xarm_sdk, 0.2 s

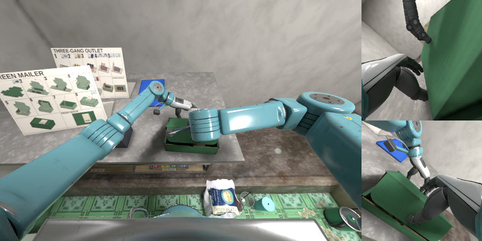R 427 -48 986, 9 0 -100, 99 -8 9, 75, tips 15 -1 124, 21 89 126, 4 89 125. L 547 -39 911, -4 -28 -96, -1 96 -28, 59, tips 14 -9 124, 21 -84 125, 4 -84 125. Base. Head 0 50. Camera 133 0 1392, 64 0 -77, 0 -100 0
right.set_servo_cartesian([427.4, -47.9, 986.1, 174.8, -0.2, 85.6])
right.set_gripper_position(661)
right.move_thumb(14.8, -0.5, 124.2)
right.move_index(21.3, 89.4, 125.6)
right.move_middle(4.1, 88.9, 125.2)
left.set_servo_cartesian([546.9, -39.4, 910.7, -164.0, -2.3, 179.8])
left.set_gripper_position(526)
left.move_thumb(14.3, -9.5, 124.2)
left.move_index(21.0, -83.8, 125.0)
left.move_middle(4.4, -83.9, 125.2)
base.move(0.0, 0.0, 0.0)
head.move(0.0, 50.4)

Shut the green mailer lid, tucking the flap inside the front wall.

right.set_servo_cartesian([428.1, -48.1, 985.3, 174.7, -0.2, 85.4])
right.set_gripper_position(529)
right.move_thumb(14.8, 6.0, 124.1)
right.move_index(21.2, 89.7, 125.6)
right.move_middle(4.1, 89.1, 125.9)
left.set_servo_cartesian([546.7, -39.2, 910.4, -164.0, -2.4, 179.8])
left.set_gripper_position(527)
left.move_thumb(15.0, -9.3, 124.3)
left.move_index(21.0, -84.0, 125.0)
left.move_middle(4.4, -84.1, 125.2)
base.move(0.1, 0.1, 0.0)
